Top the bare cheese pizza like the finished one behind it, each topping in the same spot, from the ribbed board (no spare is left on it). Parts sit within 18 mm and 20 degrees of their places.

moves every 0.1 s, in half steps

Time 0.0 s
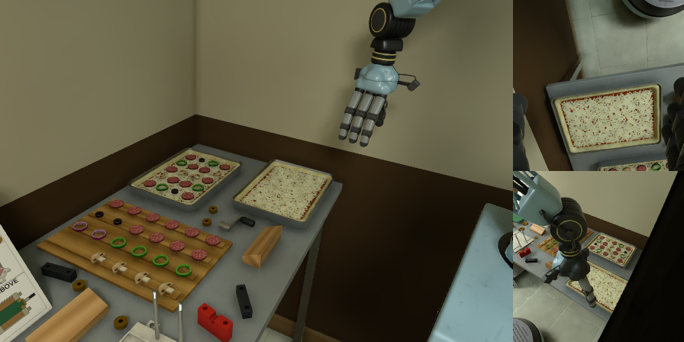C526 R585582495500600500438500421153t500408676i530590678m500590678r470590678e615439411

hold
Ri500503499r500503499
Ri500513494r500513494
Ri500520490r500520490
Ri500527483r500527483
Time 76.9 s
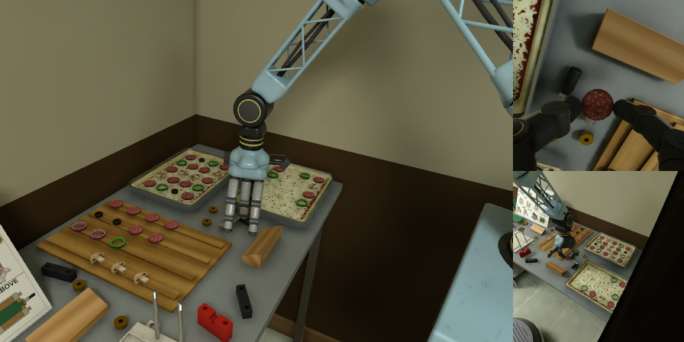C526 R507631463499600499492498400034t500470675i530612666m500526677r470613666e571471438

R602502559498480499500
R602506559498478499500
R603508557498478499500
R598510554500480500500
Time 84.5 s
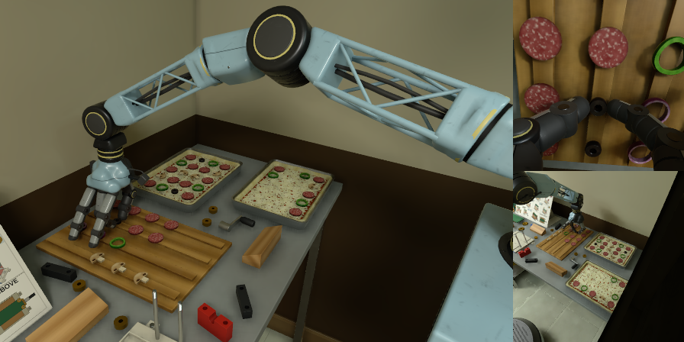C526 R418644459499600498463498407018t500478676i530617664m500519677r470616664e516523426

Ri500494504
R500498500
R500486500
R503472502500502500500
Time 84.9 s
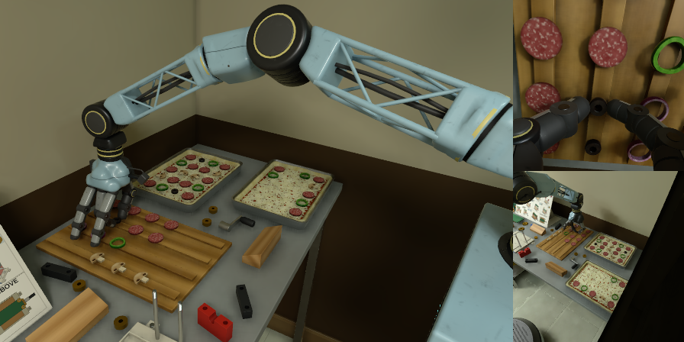C526 R418644459499600498463498407018t500478676i530612667m500519677r470612667e516522426

R523458516502506501500
R548452533502512501500
R575458550499516502500
R589468558499520502500i500501500
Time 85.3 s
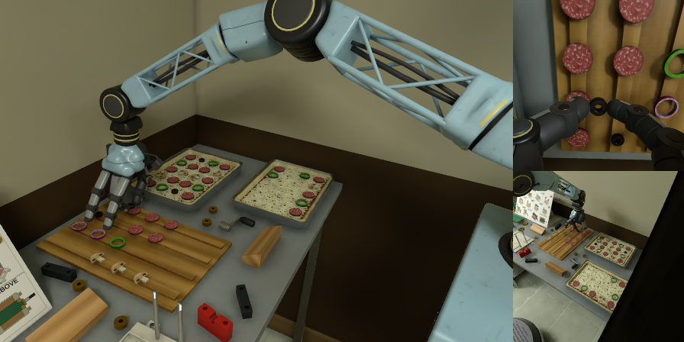C526 R429634466498600499455498411018t500478676i530612667m500519677r470612667e523511430

R596478565499520502500
R598482566501520503500
R600486567502518501500
R600488567500520500500i500501499r500501499
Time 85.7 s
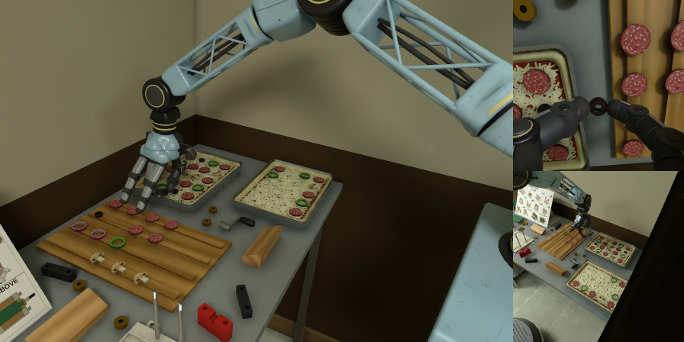C526 R449631480496600500443498418018t500478676i530613667m500519677r470612667e537499437

R598490566500520500500
R600494567500520500500
R600494567502518501500i500499500m500497500e566476530
R598496566501518503500
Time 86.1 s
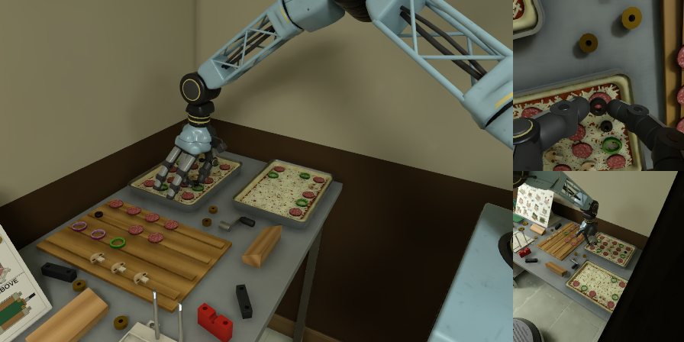C526 R469630493495600501432498426018t500478676i530613666m500519678r470613666e550493443

R598496566501520503500
R600498567502520501500
R598498566500520500500
R599500564500520500500
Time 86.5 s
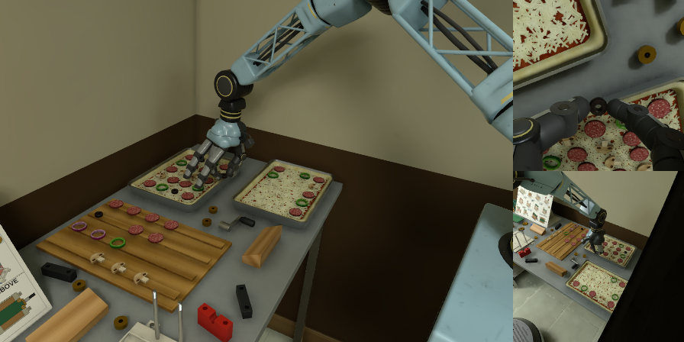C526 R489629507494600502423497437018t500478676i530612666m500519678r470613666e563489448

R599500569502520501500
R600502567502518501500
R598502566502518501500
R598504566502520501500
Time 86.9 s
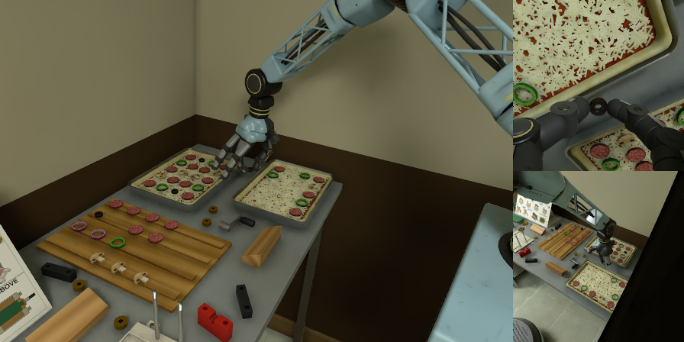C526 R509630521494600504415497448018t500478676i530612666m500519678r470613666e574488452

R598504566503520499500
R598508566503520499500
R598510566503520502500
R596514565503520502500
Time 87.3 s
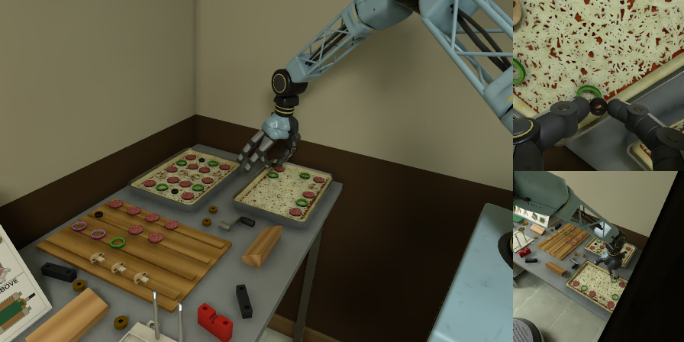C526 R529632535494600507408497461018t500478676i530612666m500519678r470613666e584490456

R591516559503518499500
R579520552503516499500
R558524539502512501500
R538524525502508501500
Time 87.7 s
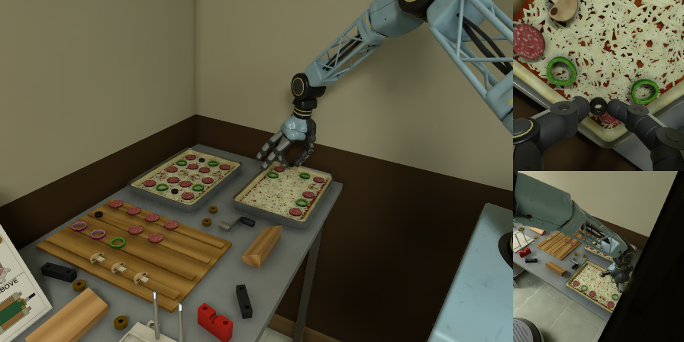C526 R544636544494599508405497470018t500478676i530612666m500519678r470613666e592494459

R519516511
hold
hold
hold
hold
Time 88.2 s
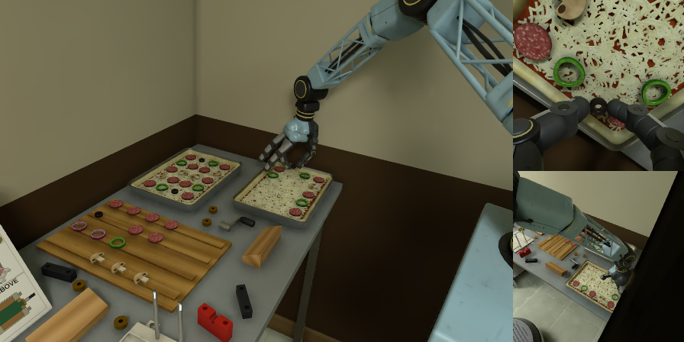C526 R545637545494599509404497471018t500478676i530612666m500519678r470613666e593496460

R498512503
R496522507500502500500t500501500
R497524505m500499500
R498514503t500499500m500501500
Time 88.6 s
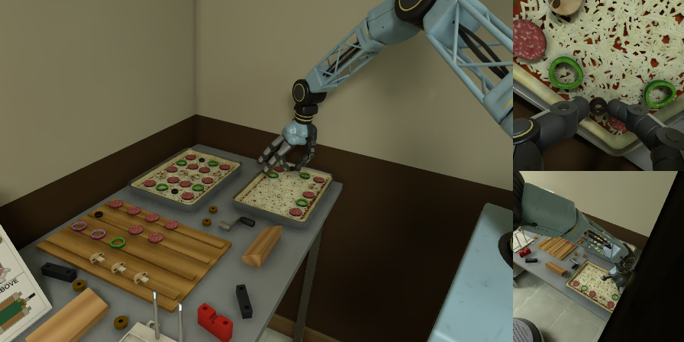C526 R545640546494599509404497472018t500478676i530612666m500519678r470613666e592499461

R500504500
R500502500t500499500m500501500
Rt500499500m500501500
Rt500497500m500503500
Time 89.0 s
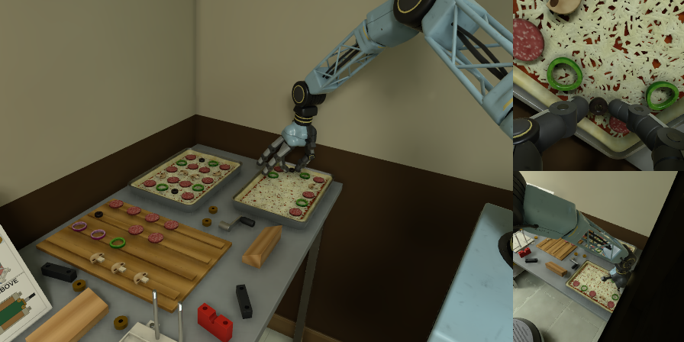C526 R544642546494599509404497472021t500477676i530612666m500521679r470613666e592500462

R501500498t500496500m500504500
Rt500497500i500505497r500504497
Ri500508494r500508494
Ri500509493r500509493
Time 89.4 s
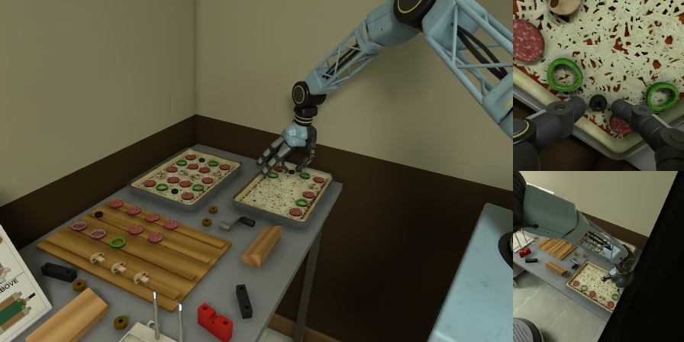C526 R545642546494599509404497472028t500474676i530617663m500525679r470616663e592500462

R500492500i500507495m500500499r500507494
R500478500i500505496r500504496
R488468488498498499500t500497500m500502500r500503498
R466466468498496499500t500494500m500506500
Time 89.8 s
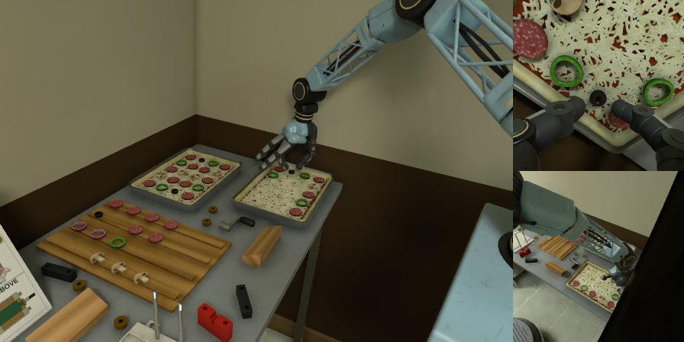C526 R544638546494599509404497471029t500473676i530624658m500525678r470624657e592497461

R440472448498494499500t500491500m500509500
R423478433498492499500t500493500
R416484426498492499500
R415490424498492499500
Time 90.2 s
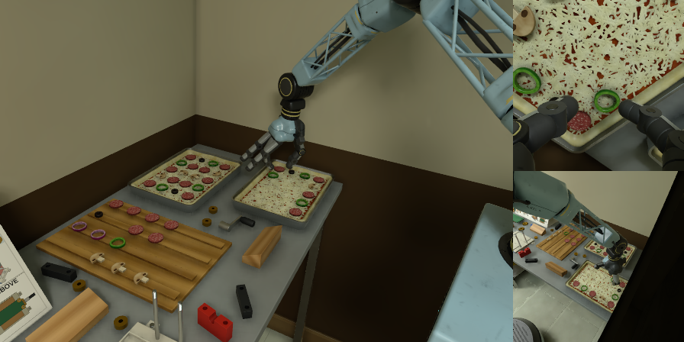C526 R532634535494600508406497467044t500465676i530624657m500533678r470625657e584490455

R415492424498492499500
R415492424497492501500
R414494423496490500500
R414496423497490498500
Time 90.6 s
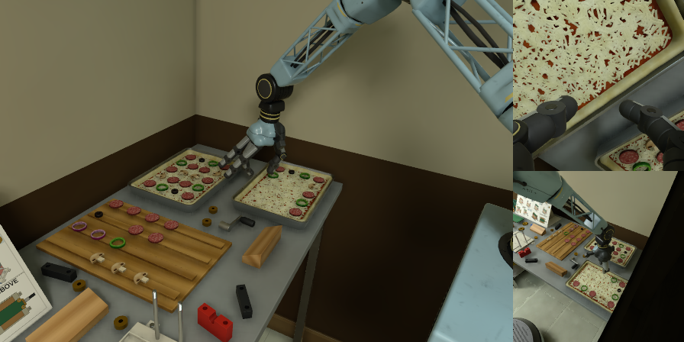C526 R513632517494600506408497461046t500464676i530624657m500534678r470625657e574485450

R414496423498492499500
R415496424498492499500
R418498423498492499500e455496478
R415500424497492498500e453500477
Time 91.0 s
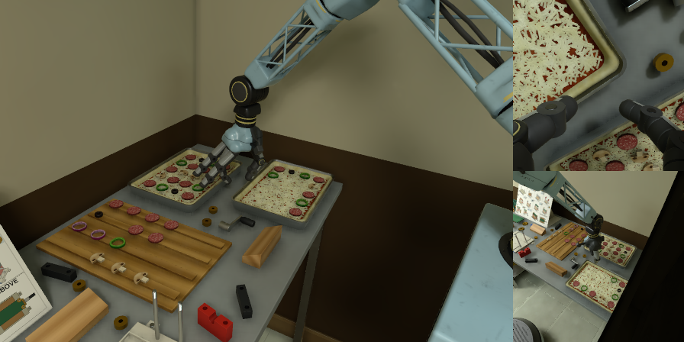C526 R498631504495600505410498456046t500464676i530624657m500534678r470625657e563483444

R415498424497492501500
R414498423497490501500
R414500423498490499500
R414502423498492499500
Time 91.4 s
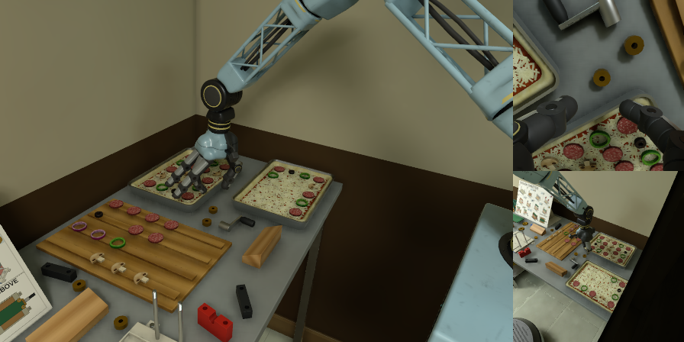C526 R478631486496600503413498450046t500464676i530624657m500534678r470625657e552483438

R414502423498492499500
R416502422498492499500
R417502425498492499500
R415502424498492499500
